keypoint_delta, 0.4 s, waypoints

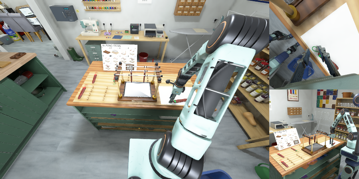R 319 653 443, 0 100 -1, 38 1 93, 37. Base. Camera 718, 0 76 65, 100 0 0

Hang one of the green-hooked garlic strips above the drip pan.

R499532500500500500501500500 B500500500
